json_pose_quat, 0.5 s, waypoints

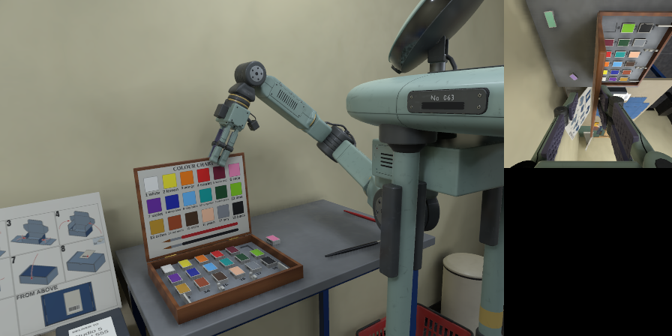R 548 348 266, -6 49 -87, -99 -12 0, 34. Base. Camera -354 620 422, 90 -38 -20, -40 -92 -6
{"arm": {"position": [0.548, 0.348, 0.266], "rotation": [0.172, -0.722, 0.643, 0.191], "gripper": 0.034}, "base": [0.000, 0.000, 0.000]}

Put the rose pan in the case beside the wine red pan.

{"arm": {"position": [0.583, 0.352, 0.260], "rotation": [0.173, -0.721, 0.643, 0.190]}}
